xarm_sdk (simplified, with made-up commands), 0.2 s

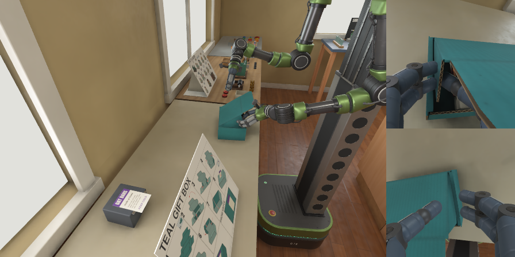R 490 -131 1049, 19 16 -97, -10 -98 -18, 21, tips 0 -20 145, 12 19 147, -12 19 146. L 428 86 967, 81 -21 -54, -17 -98 13, 0, tips 0 -6 140, 12 -23 146, -12 -23 146. Base. Camera 559 1032 1554, 10 -82 -57, -99 -11 -3
right.set_servo_cartesian([490.1, -130.8, 1049.4, -169.3, -9.8, -7.8])
right.set_gripper_position(144)
right.move_thumb(0.0, -19.6, 145.0)
right.move_index(11.5, 18.7, 146.6)
right.move_middle(-11.5, 19.0, 146.3)
left.set_servo_cartesian([427.8, 85.6, 966.8, 166.6, -56.4, 1.2])
left.set_gripper_position(0)
left.move_thumb(0.0, -6.2, 140.4)
left.move_index(11.5, -22.6, 145.9)
left.move_middle(-11.5, -22.7, 146.0)
base.move(0.0, 0.0, 0.0)

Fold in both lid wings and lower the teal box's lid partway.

right.set_servo_cartesian([508.9, -73.4, 1047.2, -158.7, -9.4, -4.1])
right.set_gripper_position(148)
right.move_thumb(0.0, -19.6, 144.9)
right.move_index(11.5, 18.6, 146.6)
right.move_middle(-11.5, 18.9, 146.4)
left.set_servo_cartesian([429.0, 85.3, 966.1, 166.3, -56.4, 1.3])
left.move_thumb(0.0, -16.1, 134.4)
left.move_index(11.5, -14.7, 143.9)
left.move_middle(-11.5, -14.5, 143.9)
base.move(0.2, 0.1, 0.0)
